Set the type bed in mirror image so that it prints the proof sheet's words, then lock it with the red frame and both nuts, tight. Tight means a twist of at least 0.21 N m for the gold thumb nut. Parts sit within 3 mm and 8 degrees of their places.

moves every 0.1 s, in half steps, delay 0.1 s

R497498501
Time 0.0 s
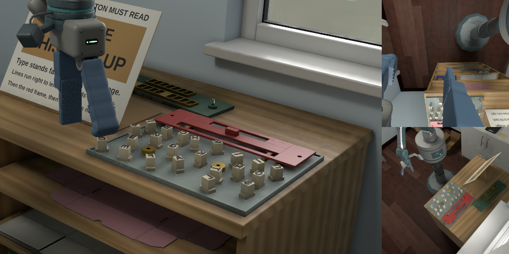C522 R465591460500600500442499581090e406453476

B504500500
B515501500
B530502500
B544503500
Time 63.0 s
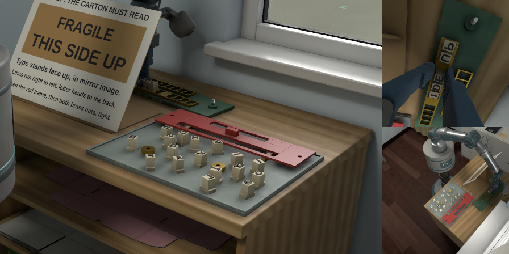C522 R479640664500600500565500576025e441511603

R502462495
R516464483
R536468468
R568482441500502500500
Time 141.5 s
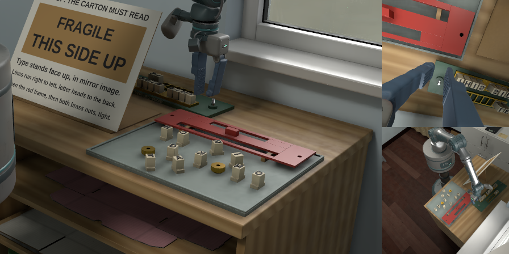C522 R521632610499600501443499582025e467498572

R538498370498602499500
R535498369498602499500
R535496369500602500500
R533498368498602499500
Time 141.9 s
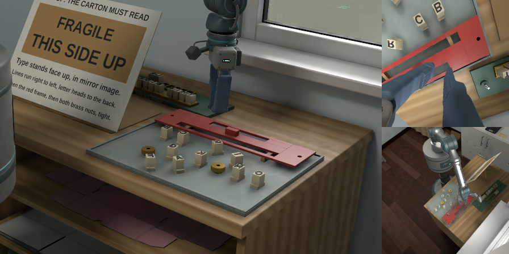C522 R527632587499600501503499600025e473494558

R532498370498602499500
R527500372498600499500
R528500374499598497500
R522506392498584499500
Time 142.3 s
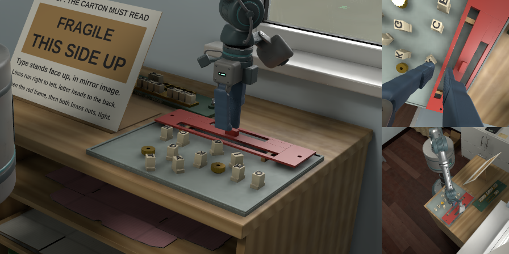C522 R534633561500600501567499574025e477493543

R515512421498562499500
R508514458498536499500
R503506484
hold
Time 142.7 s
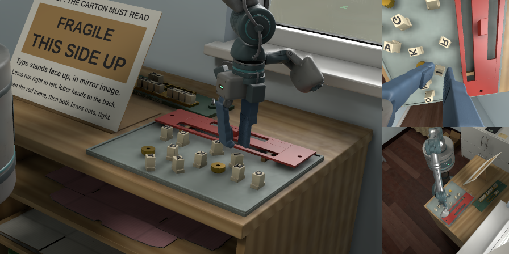C522 R537635547500600501591499542025e480494536

R497496501
hold
hold
hold
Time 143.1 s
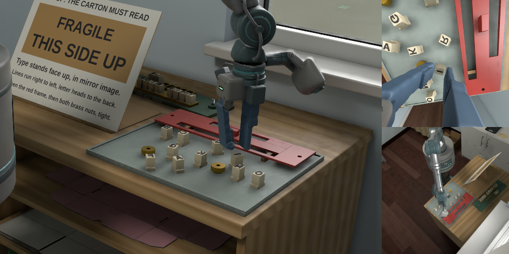C522 R537635547500600501590499543025e480494536

R497498503
R496498505
hold
hold
hold
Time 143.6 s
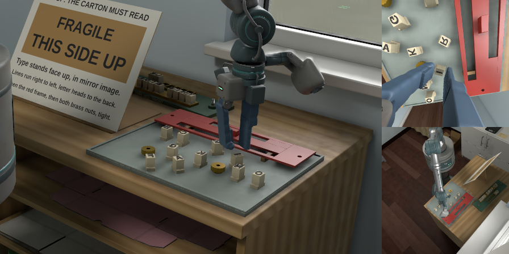C522 R537635548500600501590499543025e480494537

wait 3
R496502500
R496510500500498500500
R496524500
R496532500
R494530499
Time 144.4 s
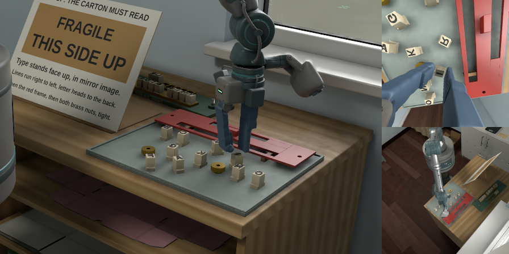C522 R537640548500600501590500544025e481498537

R496518500
hold
hold
hold
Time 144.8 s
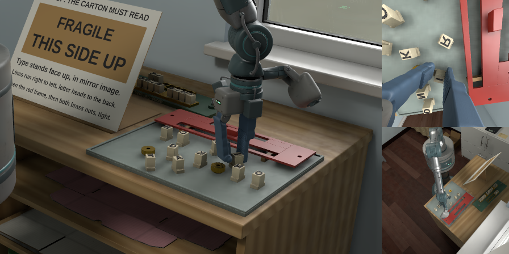C522 R536643548500600501590499544025e482500537

hold
R498498499500500500489
hold
hold
R497496501
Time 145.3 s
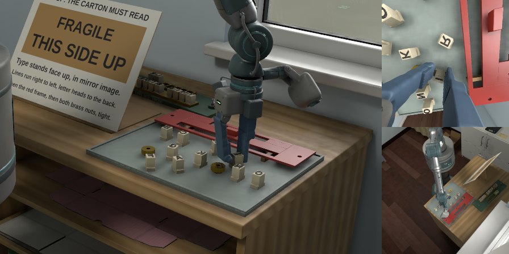C522 R537643547500600501590500544020e482500537

hold
hold
R497494501
R497484501
R497472501
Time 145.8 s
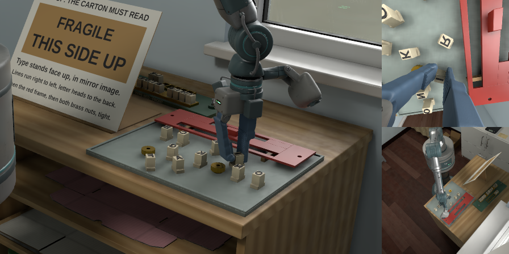C522 R537642548500600501590500544019e482499537

R496458500
R495452502500498500500
R493452521500482500500
R486462546500462500500
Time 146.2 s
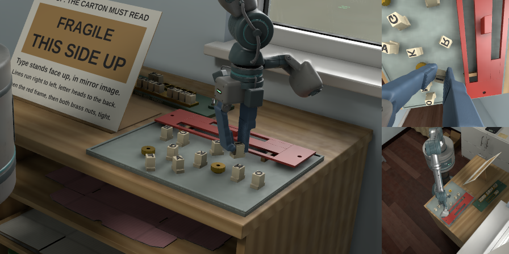C522 R536635548501600501589499545019e479493537

R476476588498432499500
R468488620498408499500
R464494639499394502500
R461496640501390503500
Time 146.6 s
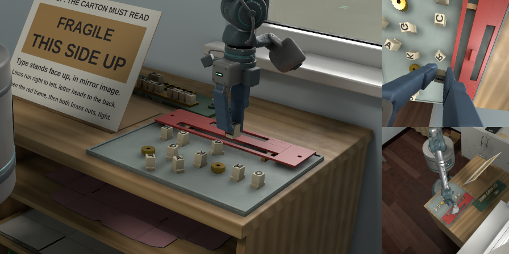C522 R531631570500600499548500588019e474491550

R463496641502388501500
R460498642502388501500
R459498641502388501500
R457498641502388501500
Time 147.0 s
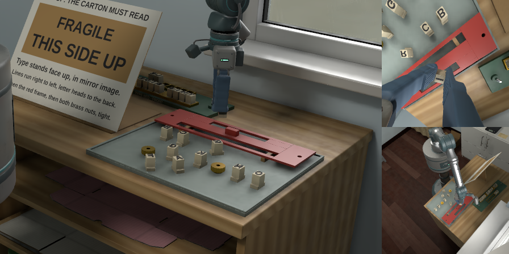C522 R525631595500600500481500598019e469495566

R455496640502386501500
R451498638501386503500
R448498637502384501500
R441498631502382501500
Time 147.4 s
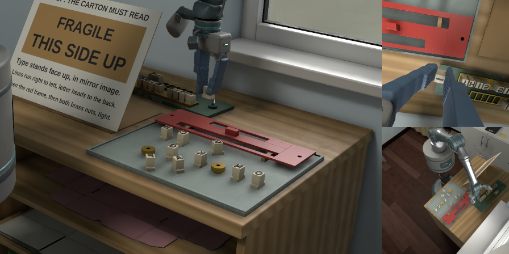C522 R516631623499600499416500555019e461501581

R436496625502380501500
R432498618500380500500
R430500609500382500500
R430502598500388500500
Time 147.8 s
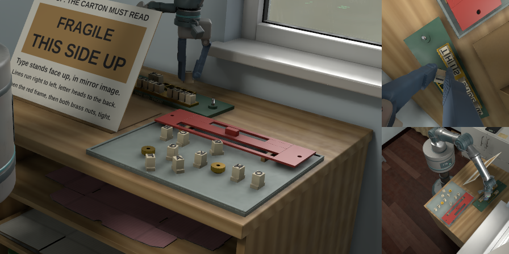C522 R502631651500600499407499464019e452508593

R443508573502410501500
R461516548502438501500
R480526520502470501500
R493530506500490500500
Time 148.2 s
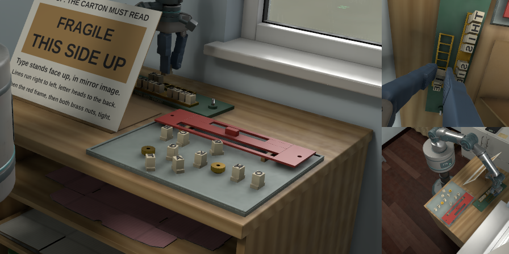C522 R493634662500600499433499426019e447514599

R499526497
R501516498
hold
hold
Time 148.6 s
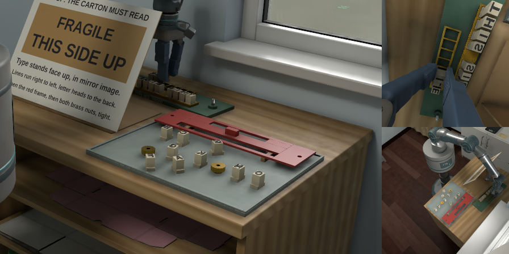C522 R493639663500600499434499425019e448518600

hold
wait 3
R501496494
hold
R501496494
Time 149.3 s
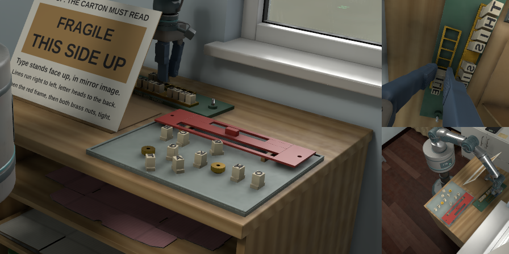C522 R493639663500600499434499425019e448518600

hold
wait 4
R499500497500498500500
R499504497
R499510497
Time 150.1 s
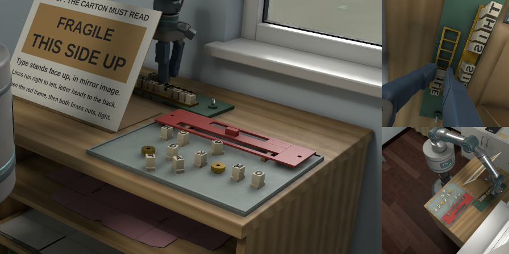C522 R493639662500600499434499425019e448518600

R499514497
R499512497
R499508497
hold
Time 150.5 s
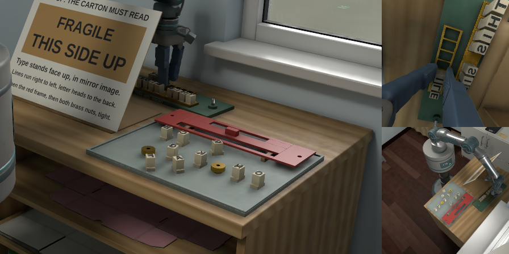C522 R493642662500600499434499425019e448520601

hold
R497500497500500500510
R497500497500500500506
hold
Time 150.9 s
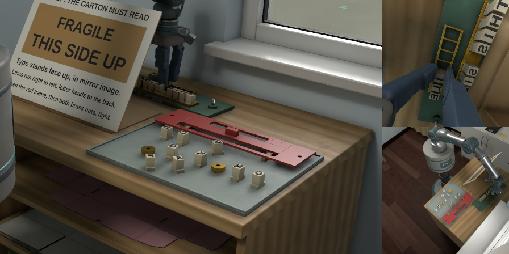C522 R493642662500600499434499425025e448521601

hold
R500490496
R498482495
R498470495
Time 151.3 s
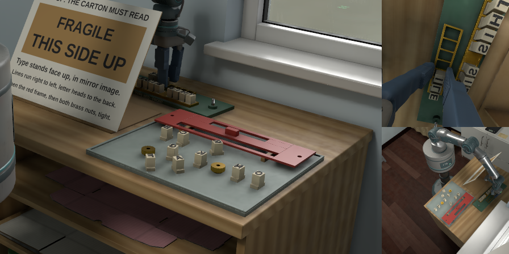C522 R493641662500600499434499425025e448519600

R498462495
R509458491
R524464480
R553474465
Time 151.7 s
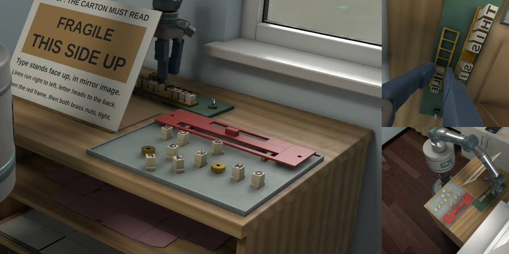C522 R494635661500600499434499424025e448514599

R581484446
R603492432
R611496423
R612498416
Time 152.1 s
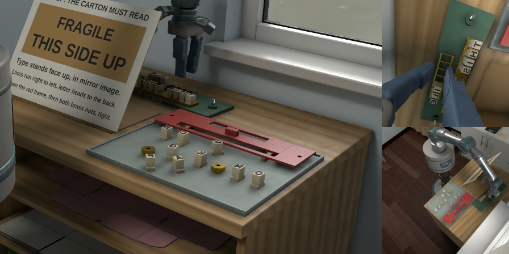C522 R511633651499600499434499424025e458516591

R609496413
R600498404
R589496395501498498500
R566498383501496498500
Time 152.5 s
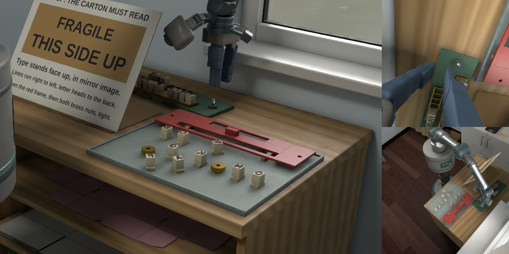C522 R534633630499600500435499424025e469519580

R537496372501496498500
R505496366498494499500
R475496366498492499500
R451498371498490499500
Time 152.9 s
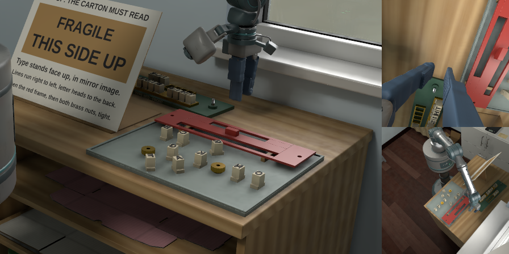C522 R537633604500600500438500421025e473507568

R435498377498488499500
R428498382497486501500
R424498385497486501500
R422498384497486501500
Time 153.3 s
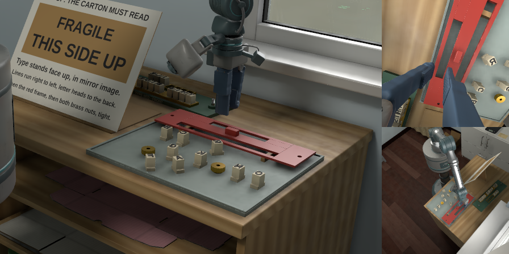C522 R526633583500600500445500417025e471491557

R421498383497484501500
R422500384499484502500
R424502390499484502500
R435506405497486501500
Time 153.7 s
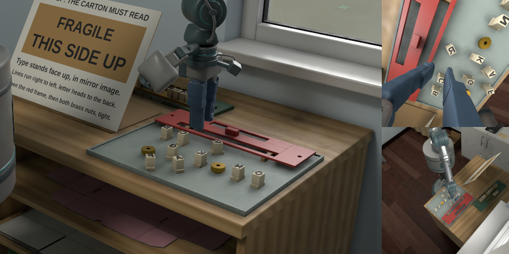C522 R509633557501600501455501411025e470482545

R451512432497490501500
R469514462497494501500
R485508485
hold
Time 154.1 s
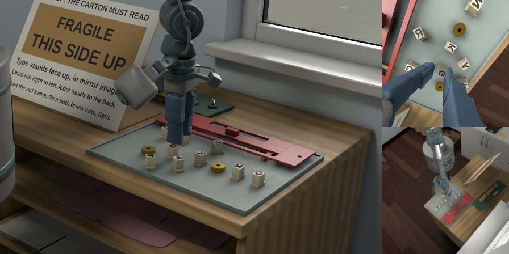C522 R502635548500600500460500408025e470481540

hold
hold
hold
R497498503
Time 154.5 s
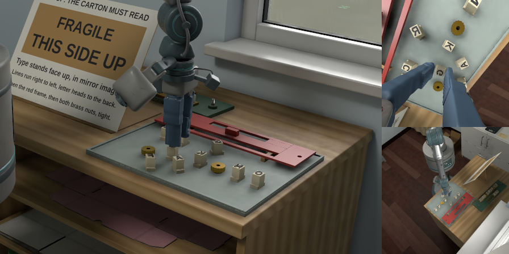C522 R502635547500600499460500408025e470481540

hold
R497498503
hold
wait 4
R499504497
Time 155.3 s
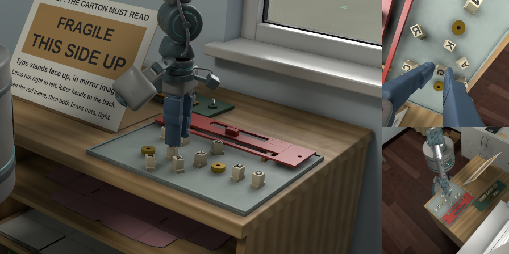C522 R502635548500600499460499408025e470481540

R498510495500502500500
R497524497
R497532501
R498530504
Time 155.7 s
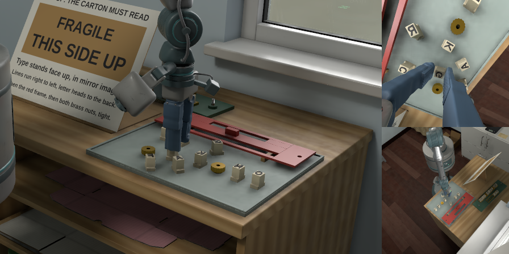C522 R502640547500600499459499409025e473485541

R499516502
R497506501
hold
R497498501
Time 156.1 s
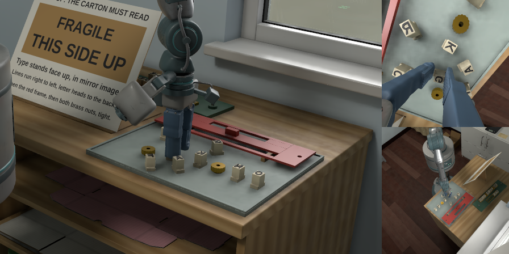C522 R502643548500600499459499409025e474487541

hold
hold
R498498499500500500489
hold
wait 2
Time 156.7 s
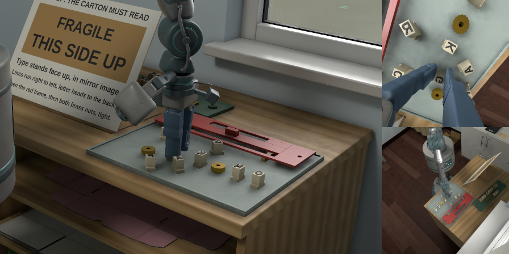C522 R502643548500600499459499409019e474487541

R496490500
R496480500
R497466501
R497454501
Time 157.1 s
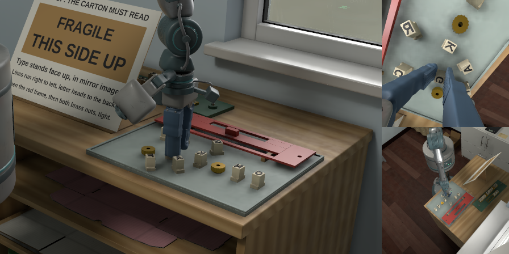C522 R502641548500600499459499409019e473484541

R504452511
R516456527500504500500
R534470557500510500500
R552482589500514500500
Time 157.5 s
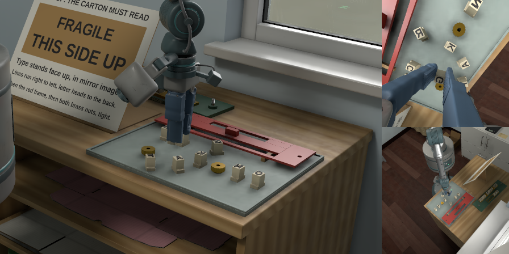C522 R504632551500600499457499410019e469479543

R563492614500516500500
R572496624500518500500
R572496624503518499500
R572496624503516499500
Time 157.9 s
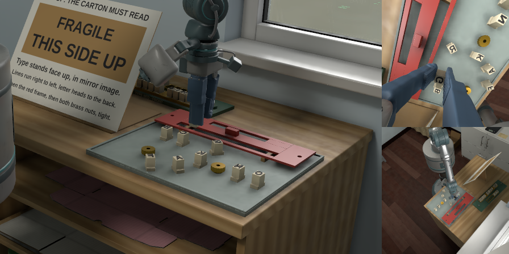C522 R520631576499600498446498416019e470488555

R569496625503512497500
R566498628503512497500
R558498629503510497500
R550498634501510498500
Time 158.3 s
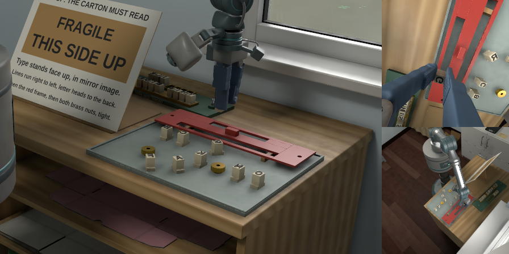C522 R532631598499600499439498421019e472502567

R528498638501508498500
R499498640501506498500
R463496632503504497500
R431496620
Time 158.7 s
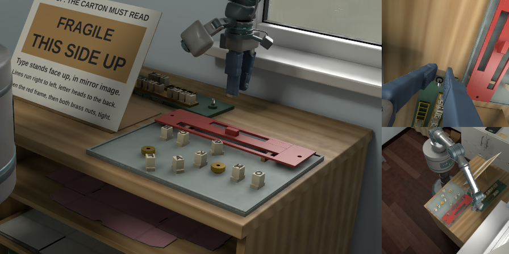C522 R535631629499600498435498424019e469518580

R405496604
R389498593
R381498580
R380502573
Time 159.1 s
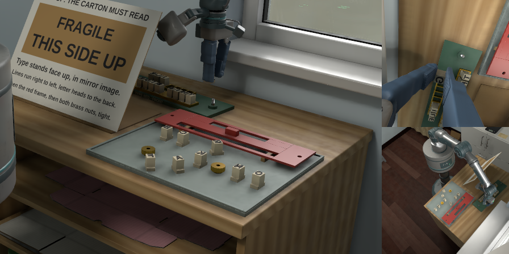C522 R514631649500600499435499424019e458515591

R395506558
R420512541
R453522523
R481530509
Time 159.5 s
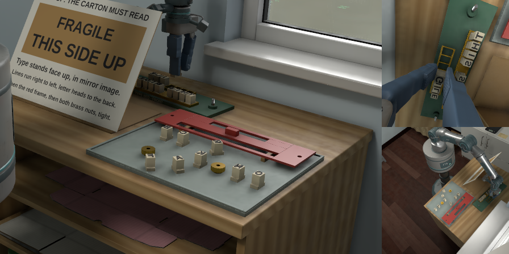C522 R499633659500600499435499424019e450514598

R496530498
R502520496
R499510497
hold
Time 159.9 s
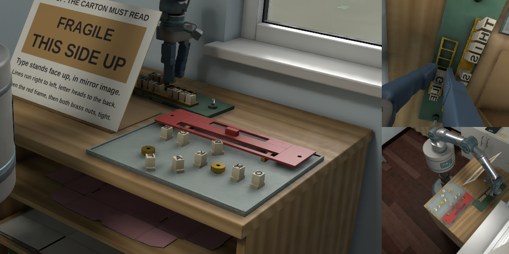C522 R497639659499600499435499424019e450518598

hold
hold
R500496496
hold
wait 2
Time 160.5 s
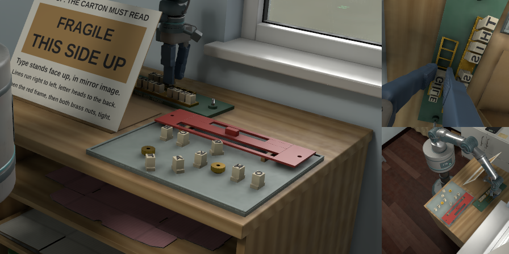C522 R497639659500600499435499424019e450518598

hold
hold
hold
hold
R501496494
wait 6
R499498497
R499502497
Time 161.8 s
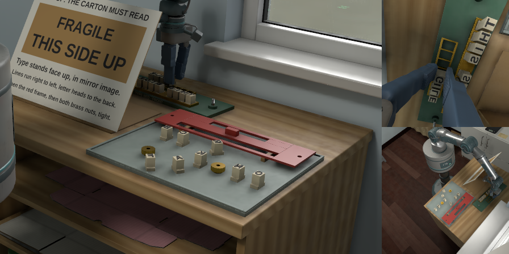C522 R498639659500600499435499424019e450518598

R499508497
R500514496
R500512496
R499510497
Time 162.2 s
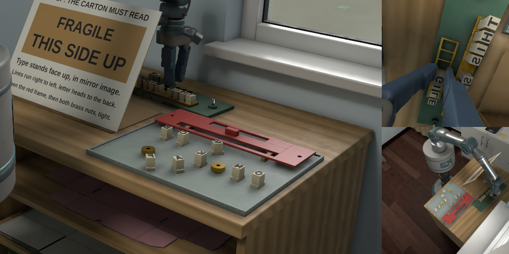C522 R498642659499600499435499424019e451520599

hold
R499498497
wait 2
R499498497500500500510
R499498497500500500506
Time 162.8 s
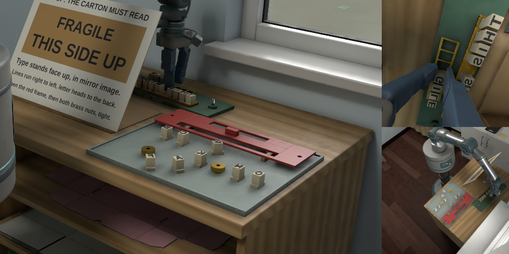C522 R498642659500600499435499424019e451520599

hold
hold
R498490495
R498480495
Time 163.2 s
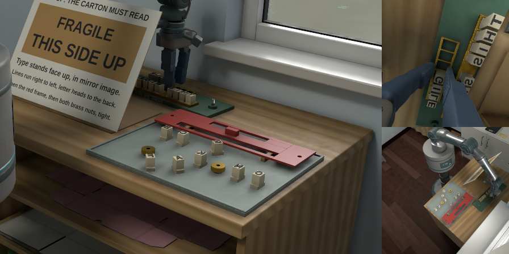C522 R498642659500600499435499424025e451520599

R498468495
R498462495
R502460490500510500500
R512464479500526500500
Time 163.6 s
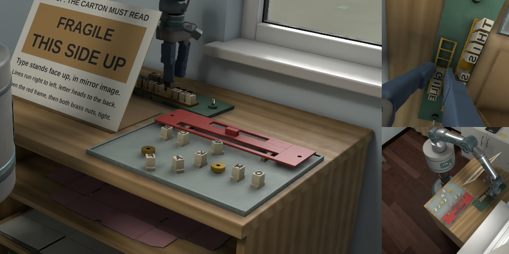C522 R498635658500600499431499427025e450514597

R526472457500552500500
R540484435500582500500
R547492418502604501500
R551498411502614501500
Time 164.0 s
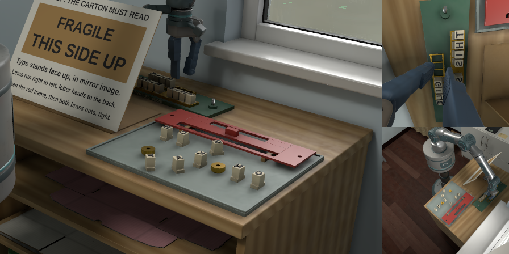C522 R506633645499600500403499478025e454508592

R548496408500616500500
R542498407500616500500
R537496407500616500500
R532498405500616500500
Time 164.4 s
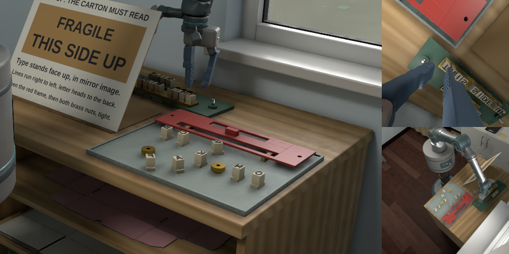C522 R513633629499600500412499547025e461503582

R528498403501616498500
R520498402501618498500
R514496401500618500500
R507496400500616500500
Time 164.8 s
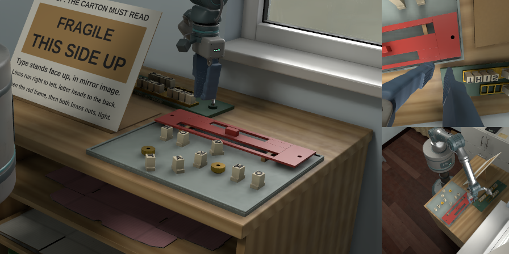C522 R518632607499600501485499599025e465497572

R504498399498616499500
R497498398498616499500
R493498398500616500500
R487498396500616500500
